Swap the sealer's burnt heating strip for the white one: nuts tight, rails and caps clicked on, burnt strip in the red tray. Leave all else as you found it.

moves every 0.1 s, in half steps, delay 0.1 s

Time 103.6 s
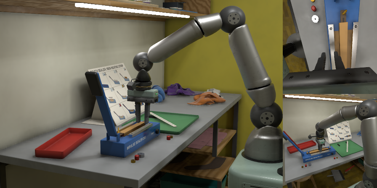C508 R502582608500600499409500542024e584483605

hold
hold
R500500500
hold
R500504500
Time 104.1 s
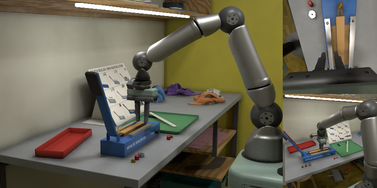C508 R502582611500600500409500542024e583483605

R500516500
R500530500e486506495
R500536500
R499532499
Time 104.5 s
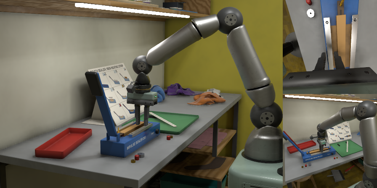C508 R502587611500600500409500542024e582484605

R500520500
R500510500
R500504500
hold
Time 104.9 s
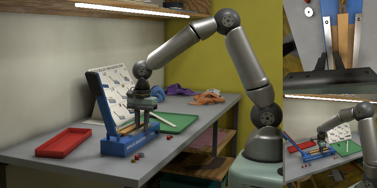C508 R502590611500600500409500542024e579485605

R500500500500500500476
hold
hold
hold
